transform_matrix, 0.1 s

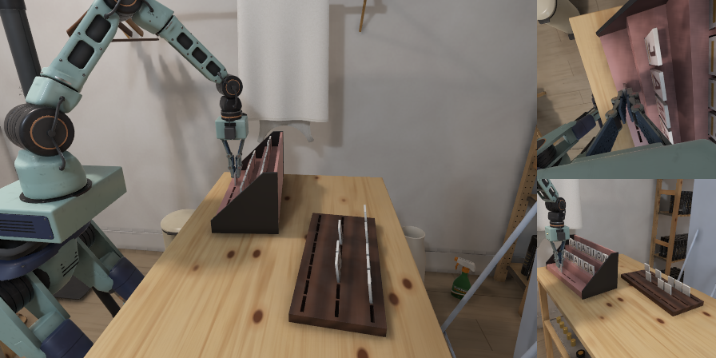R 366 378 73, 0 4 -100, 100 8 0, 4. Base. Camera 647 -647 482, -15 91 -38, 99 15 -3
matrix: -0.078 0.997 -0.001 0.366 0.996 0.078 0.035 0.378 0.035 0.002 -0.999 0.073; gripper: 0.004
base: 0.000 0.000 0.000

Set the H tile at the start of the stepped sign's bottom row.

matrix: -0.078 0.997 -0.001 0.366 0.996 0.078 0.035 0.378 0.035 0.001 -0.999 0.073; gripper: 0.014
